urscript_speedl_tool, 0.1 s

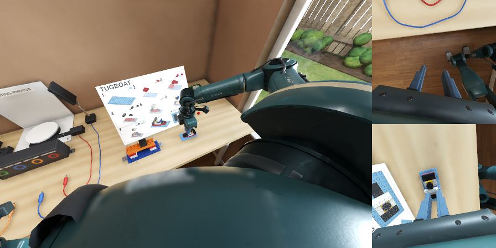R 8 517 384, 1 100 0, 39 -1 -92, 13. L -399 483 -48, 1 100 1, 99 -2 11, 38. Base. Head -38 51. Camera 1353, 0 77 64, 100 0 0

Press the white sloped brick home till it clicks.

speedl(in_tool([-0.009, -0.003, 0.045, 0.11, 0.05, 0.00]), a=5) # right
rq_move(225) # right
speedl(in_tool([0.000, 0.000, 0.000, 0.00, 0.00, 0.00]), a=5) # left
rq_move(168) # left
set_base([0.000, 0.000, 0.00])
set_head([0.00, 0.00])
